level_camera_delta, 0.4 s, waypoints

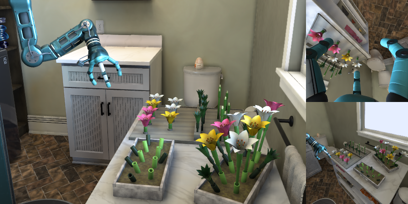R -207 376 1439, 30 95 8, -19 -3 98, 122, tips 0 -69 152, 60 35 152, -60 35 152. Base. Camera 585, 0 32 95, 100 0 0

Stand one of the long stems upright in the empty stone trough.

R500500499500501500501t500500500i500500500m500500500 B530500501
